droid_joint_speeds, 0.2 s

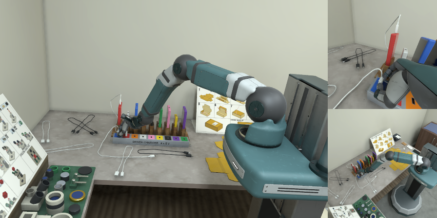R joints 51 78 72 -20 46, 540 -545 40, 56 -1 -83, 6 -100 5, 3, tips 19 33 107, 18 59 109, 6 45 64. Torso joints 767. Base. Camera 428 745 707, -8 -93 -37, -99 5 10

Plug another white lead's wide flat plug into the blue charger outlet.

[0.00, 0.00, -0.01, 0.00, 0.00, 0.88, -0.011, -0.108, 0.043, -0.022, 0.110, 0.043, 0.000, 0.004, 0.027, 0.001, 0.000, 0.000, 0.00]
